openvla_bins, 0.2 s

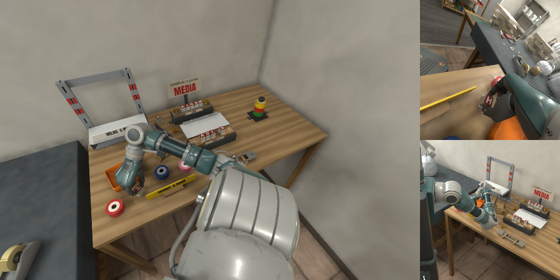R -272 184 659, -1 69 72, -45 65 -62, 10, tips 15 29 124, 15 63 125, 7 44 67, -10 41 59, -21 40 53. Base. Head -72 47. Camera 1445, 0 -68 -73

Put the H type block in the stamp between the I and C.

129 109 109 129 133 133 0 128 128 128 128 128 128 128 128 127 128 128 127 128 129 127 128 128 128 128 128
